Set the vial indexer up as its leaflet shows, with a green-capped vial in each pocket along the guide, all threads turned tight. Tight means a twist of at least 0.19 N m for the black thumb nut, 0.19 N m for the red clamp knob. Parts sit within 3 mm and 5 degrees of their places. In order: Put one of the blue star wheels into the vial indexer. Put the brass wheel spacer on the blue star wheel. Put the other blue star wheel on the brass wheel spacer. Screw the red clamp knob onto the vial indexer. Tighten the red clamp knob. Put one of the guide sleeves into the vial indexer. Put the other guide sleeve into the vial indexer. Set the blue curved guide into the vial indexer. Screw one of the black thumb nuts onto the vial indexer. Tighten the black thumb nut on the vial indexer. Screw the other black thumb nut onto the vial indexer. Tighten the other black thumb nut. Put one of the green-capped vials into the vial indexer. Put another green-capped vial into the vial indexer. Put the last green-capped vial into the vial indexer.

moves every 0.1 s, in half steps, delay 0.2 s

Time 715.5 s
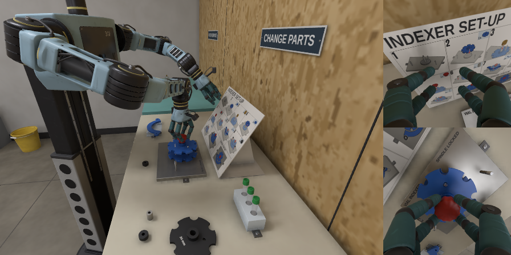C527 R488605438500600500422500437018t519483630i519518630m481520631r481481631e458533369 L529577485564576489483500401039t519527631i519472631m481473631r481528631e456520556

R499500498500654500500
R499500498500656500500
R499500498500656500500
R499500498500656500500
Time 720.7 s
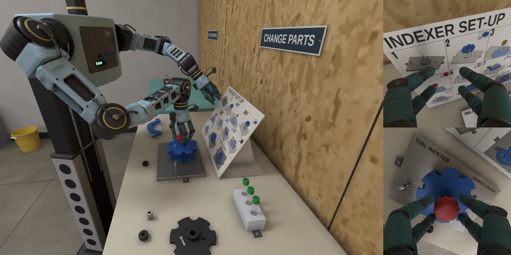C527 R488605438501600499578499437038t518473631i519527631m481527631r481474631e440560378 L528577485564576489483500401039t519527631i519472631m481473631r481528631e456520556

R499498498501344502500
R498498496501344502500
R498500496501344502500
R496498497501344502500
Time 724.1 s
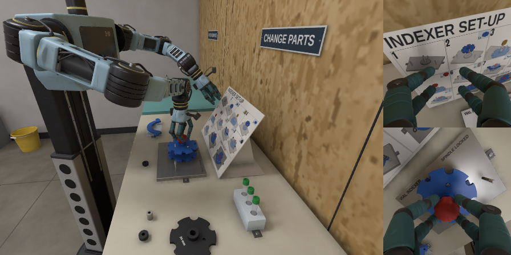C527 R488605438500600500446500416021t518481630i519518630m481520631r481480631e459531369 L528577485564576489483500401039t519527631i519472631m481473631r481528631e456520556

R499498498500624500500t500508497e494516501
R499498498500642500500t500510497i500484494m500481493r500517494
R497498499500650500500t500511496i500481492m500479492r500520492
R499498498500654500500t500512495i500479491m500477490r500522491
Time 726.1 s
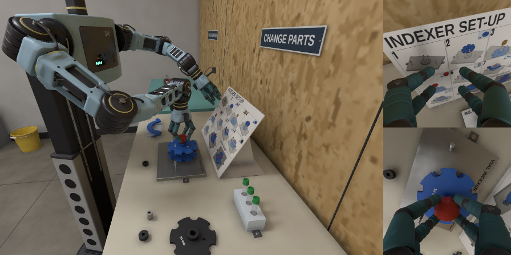C527 R488605438500600500593500536019t519482630i519518630m481519630r481481631e446553373 L528577485564576489483500401039t519527631i519472631m481473631r481528631e456520556

R498500496500654500500e473530526
R498500496500656500500
R498500496500656500500
R496500497499656498500
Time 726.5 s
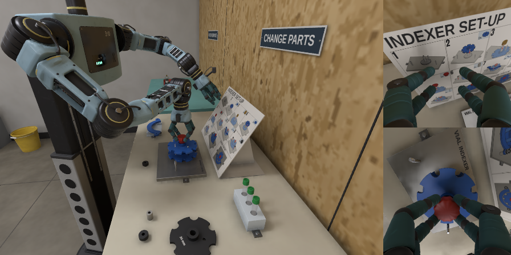C527 R488605438500600500594500466019t519482630i519518630m481519630r481481631e442557376 L528577485564576489483500401039t519527631i519472631m481473631r481528631e456520556

R496500497497654499500t499511496i501480491m501478491r501522490
R496500497498654501500e468528539
R497500499500650500500
R497500499500634500500
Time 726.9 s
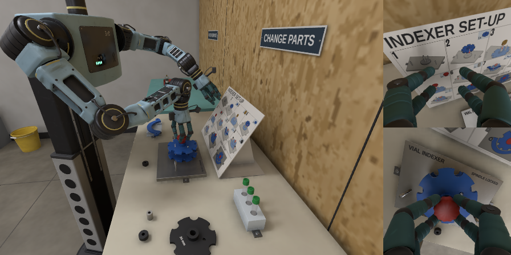C527 R488605438500600500530500405019t519482630i519517630m481519630r481480631e436563383 L528577485564576489483500401039t519527631i519472631m481473631r481528631e456520556

R497500499499610498500i501480491m501478491r501522490
R497500499499574498500i501480491m501478491r501522490
Ri501481491m501478491r501522490
Ri501481492m501478491r501522491
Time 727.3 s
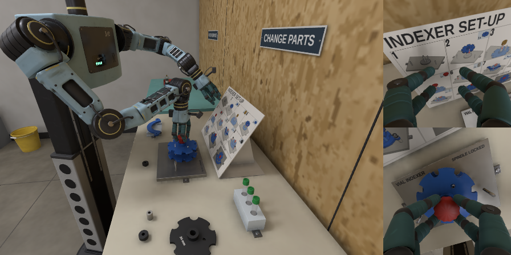C527 R488605438500600500468500405019t519482630i519517630m481519630r481480631e432566387 L528577485564576489483500401039t519527631i519472631m481473631r481528631e456520556

Ri501481492m501478491r501522491
Ri501481492m501478491r501522491
Ri501481492m501478491r501522491
Rt499509498i501485495m501483494r501517494
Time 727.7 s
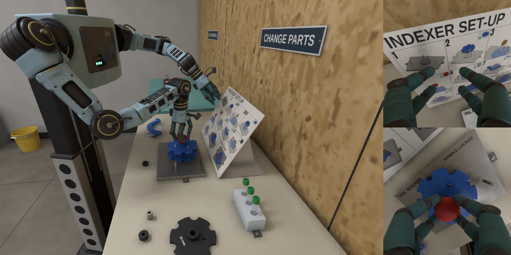C527 R488605438501600500452500412019t519482630i519517630m481519630r481481630e431567388 L528577485564576489483500401039t519527631i519472631m481473631r481528631e456520556

Rt500503499i500495498m500494498r500506498
Rt500499500i500501500m500501500r500499500
Rt500497500i500503500m500503500r500497500
Rt500495500i500504500m500504500r500495500
hold
Ri500503500m500503500
hold
R498498496500496500500i500502500m500502500
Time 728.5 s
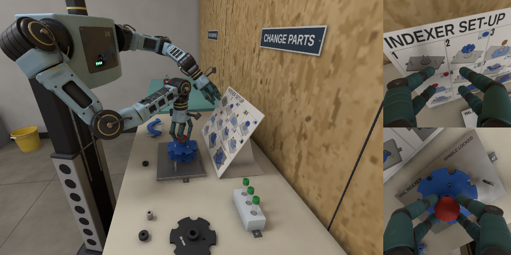C527 R488605438501600500452500412028t519477630i519522630m481523631r481476631e431567389 L528577485564576489483500401039t519527631i519472631m481473631r481528631e456520556

R496498497500478500500t500499500i500502500r500499500
R496498497500452500500t500498501i500503500
R499498498500420500500m500501500e525484474
R499498498500396500500r500499500
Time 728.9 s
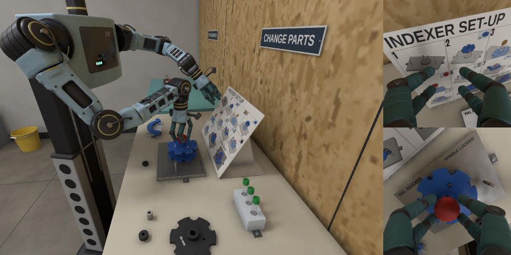C527 R488605438501600500460500408033t519476630i519525630m481525631r481474631e431566388 L528577485564576489483500401039t519527631i519472631m481473631r481528631e456520556

R499500498501380502500t500499500
R498500496501372502500
R496498497501370502500e535472464
R496498497500368500500
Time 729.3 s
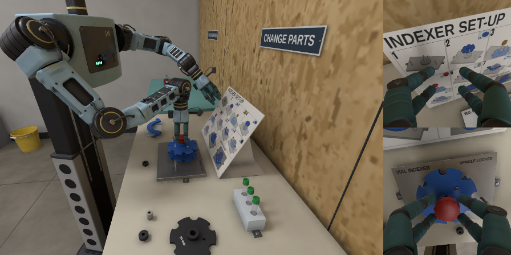C527 R488605438500600500517500401036t519474631i519526631m481526631r481474631e436563383 L528577485564576489483500401039t519527631i519472631m481473631r481528631e456520556

R497498499500368500500
R499498498501372502500
R498498496501390502500
R498500496503412501500t500504500i500496500m500496500r500504500
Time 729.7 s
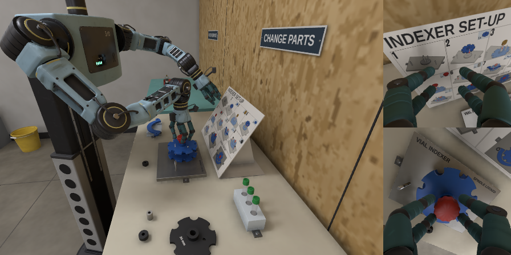C527 R488605438501600499576499435036t519474631i519526631m481526631r481474631e441559378 L528577485564576489483500401039t519527631i519472631m481473631r481528631e456520556

R496500497503442501500
Rt500504500m500496500r500504500
Rt500504500i500496500m500496500r500504500
R497498499500496500500t500504500m500496500r500504500
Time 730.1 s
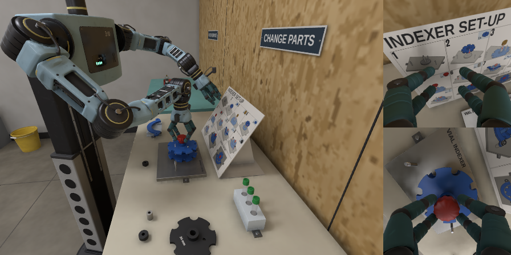C527 R488605438500600500595500469029t519477631i519523630m481523631r481477631e443557376 L528577485564576489483500401039t519527631i519472631m481473631r481528631e456520556

Rt500499500i500496500m500496500r500504500
Ri500501500m500499500r500499500
Rt500505499i500493498m500492498r500508498
Rt500511497i500486495m500486495r500515495
Rt500512497i500484495m500484494r500517494
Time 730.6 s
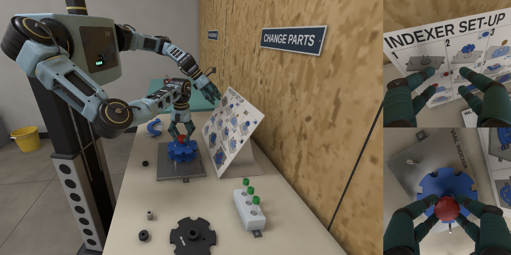C527 R488605438500600500596500471028t519477631i519522631m481521631r481478631e443557376 L528577485564576489483500401039t519527631i519472631m481473631r481528631e456520556

R497498499500502500500
R499498498500516500500r500514495
R499498498500530500500t499510496i500484494m500483493r500516494
R499498498500540500500t499512496i500482493m500481492r500518493
R499498498500542500500t499513495i500480492m500479491r500521491
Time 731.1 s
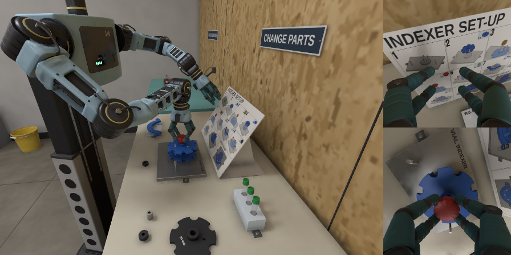C527 R488605438500600500595500469022t519480631i519520630m481519630r481481630e443557376 L528577485564576489483500401039t519527631i519472631m481473631r481528631e456520556

R499498498500532500500
Rr500520492
Rt500514495
hold
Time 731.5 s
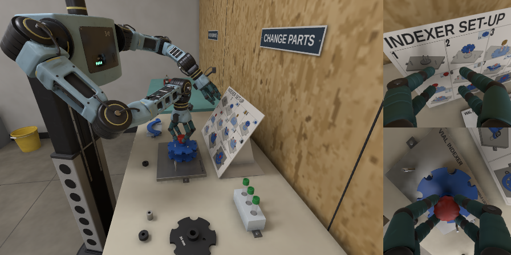C527 R488605438500600500587500451022t519480630i519519630m481518630r481481630e442558377 L528577485564576489483500401039t519527631i519472631m481473631r481528631e456520556

hold
hold
R497498499499510498500e504498498
R497498499499520498500
R497498499500524500500
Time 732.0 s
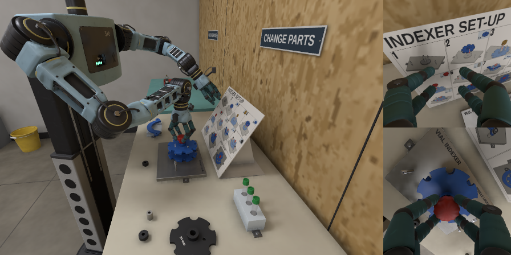C527 R488605438500600500586500448022t519480630i519519630m481518630r481481630e441559377 L528577485564576489483500401039t519527631i519472631m481473631r481528631e456520556

R499498498500524500500
R499498498500518500500
hold
hold
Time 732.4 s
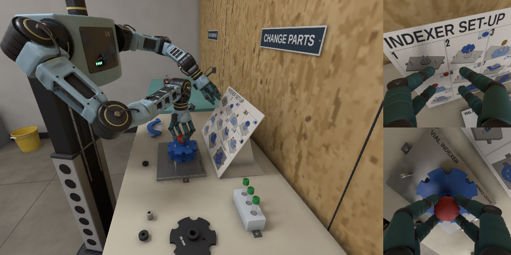C527 R488605438500600500580500440022t519480630i519519630m481518630r481482630e441559377 L528577485564576489483500401039t519527631i519472631m481473631r481528631e456520556

hold
hold
Rt500511496i500485494m500485494r500515494
Rt500504499i500495499m500495499r500505499
Rt500499500i500501500m500501500r500499500
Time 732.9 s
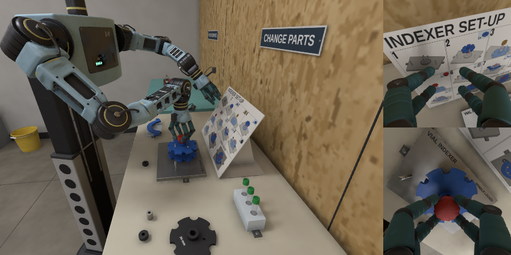C527 R488605438500600500578500437024t519479631i519520630m481519631r481481631e441559377 L528577485564576489483500401039t519527631i519472631m481473631r481528631e456520556

Rt500497500i500503500m500503500r500497500
Rt500496500i500505500m500505500r500496500
hold
R497500499t500498500r500498500
Ri500501500r500498500
hold
Rm500501500
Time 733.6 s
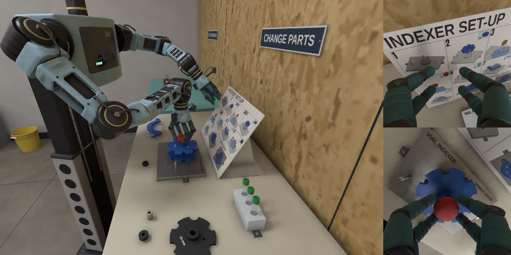C527 R488605438500600500577500437033t519475631i519524630m481524631r481476631e441559378 L528577485564576489483500401039t519527631i519472631m481473631r481528631e456520556

Rt500499500i500501500m500502500r500499500
Ri500502500r500498500
Rm500502500
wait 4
R498498496
hold
hold
R496474497
R498452492502502499500t499504500i500496500m500496500r500505500
R509442461503504496500
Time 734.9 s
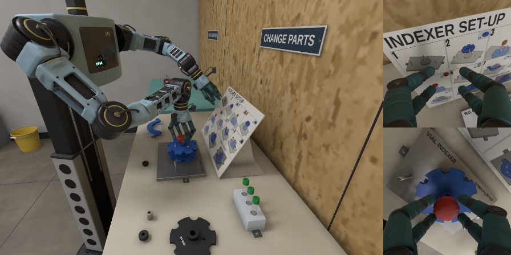C527 R488605438500600500577500437035t519474631i519526630m481526631r481474631e441559377 L528577485564576489483500401039t519527631i519472631m481473631r481528631e456520556

R520448422503508492500m500496500
R527468382504516482500i500497500m500497500r500503500
R524488356508524473500t500506498i500491498m500490497r500510497
R514504341512530467500t500502500i500497500m500497499r500504499e416502366
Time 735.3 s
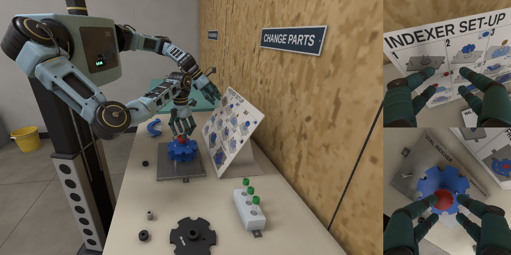C527 R489598434502600501576499435029t518478631i519523630m481523631r481478631e441558374 L528577486564576489483500401039t519527631i519472631m481473631r481528631e456520556

R504514335515532463500t500506499i500492498m500491498r500509498
R492520337516534462500t500497502i500504502m500504502r500495502
R477524340517534464500t500497501
R465526347519532463500
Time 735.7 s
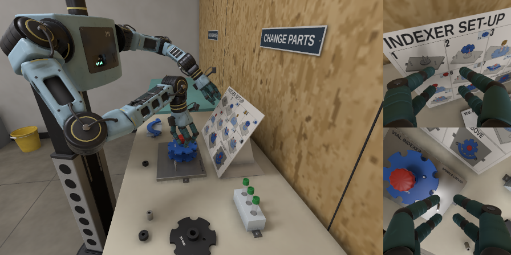C527 R493598408520598506564492424018t518482630i519517629m481516629r481485629e425558349 L528577485564576489483500401039t519527631i519472631m481473631r481528631e456520556

R453528353520532465500
R438528361522530464500i500501500
R427530369523530466500e360380409
R417534381524528467500
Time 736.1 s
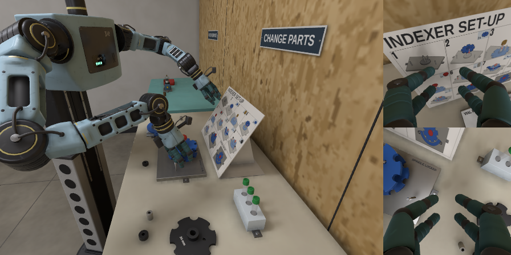C527 R489602385540591511547490412026t518478631i519521631m481521631r481479631e401551332 L528577485564576489483500401039t519527631i519472631m481473631r481528631e456520556

R408538393524524467500
R401546410524520472500
R398554429522514477500
R415560454
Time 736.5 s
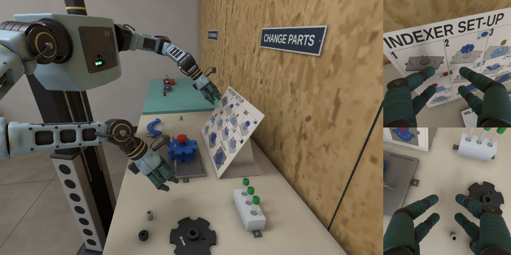C527 R477607365557581513531494405027t518478631i519521631m481521631r481479631e384529321 L528577485564576489483500401039t519527631i519472631m481473631r481528631e456520556

R440560472510502493500
R468544485
R483526493
hold
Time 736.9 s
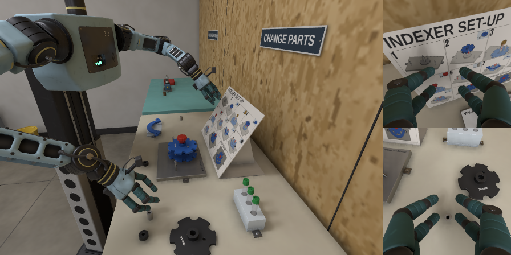C527 R466616358564574518527500404027t518478631i519521631m481521631r481479631e377526322 L528577485564576489483500401039t519527631i519472631m481473631r481528631e456520556

hold
hold
hold
hold
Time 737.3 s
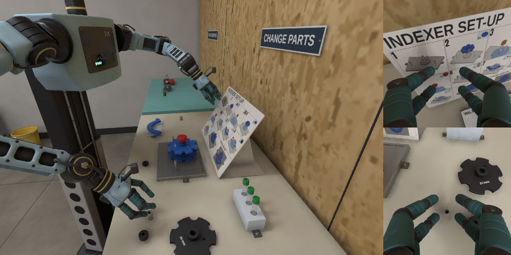C527 R464618357565574518527500404027t518478631i519521631m481521631r481479631e376527322 L528577485564576489483500401039t519527631i519472631m481473631r481528631e456520556

hold
hold
R499500503
hold
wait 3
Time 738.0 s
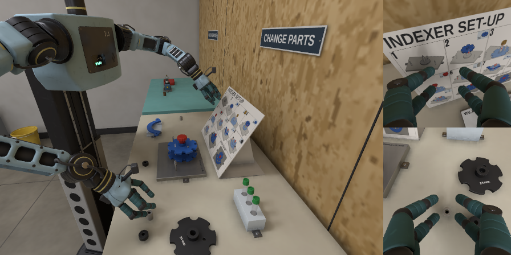C527 R465618357565574518526500404027t518478631i519521631m481521631r481479631e376528322 L528577485564576489483500401039t519527631i519472631m481473631r481528631e456520556

R505516504500502500500
R514534509
R518544509
R515540508
R510526506
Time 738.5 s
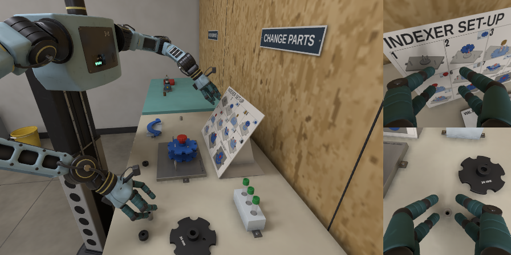C527 R466622358565574517526500403027t518478631i519521631m481521631r481479631e377532324 L528577485564576489483500401039t519527631i519472631m481473631r481528631e456520556

hold
hold
R498502501t500505500i500495500m500495500r500506500
hold
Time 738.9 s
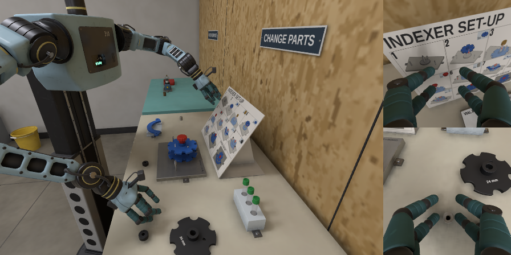C527 R468626359565574517526500403027t518478631i519521631m481521631r481479631e378536325 L528577485564576489483500401039t519527631i519472631m481473631r481528631e456520556

Rt500505500i500495500m500494500r500506500
Rt500505500i500495500m500494500r500506500
Rt500505500i500495500m500494500r500506500
Rt500505500i500495500m500499500r500501500
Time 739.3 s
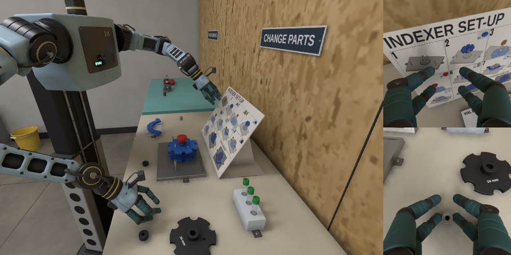C527 R468626359565574517526500403016t518484631i519516631m481516631r481484632e378536325 L528577485564576489483500401039t519527631i519472631m481473631r481528631e456520556

Rt500505500i500495500m500500499r500501499
Rt500505500i500495500
Rt500505500i500495500r500501499
Rt500505500i500495500
